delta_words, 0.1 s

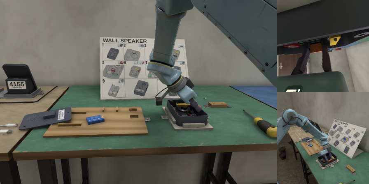R 207 242 615, 67 74 8, -11 0 99, 37. Base. Camera 1091, 1 31 95, 100 -3 0

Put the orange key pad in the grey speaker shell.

R left 1 down 1 away 1 tipaway 0 open 15 B500500500
